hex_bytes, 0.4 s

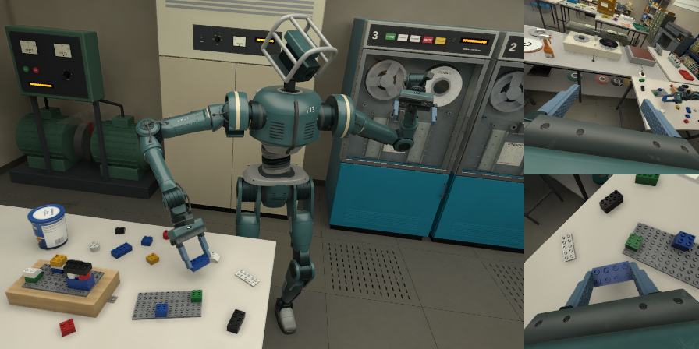R -150 741 861, 43 80 -41, -69 0 -72, 62. L 537 305 1127, -26 43 -86, -96 -3 28, 110. Base. Camera 818, 3 44 90, 100 -7 0

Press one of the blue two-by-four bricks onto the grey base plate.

7B0B8D7E85DE814AD4867800800800800800800000800800800
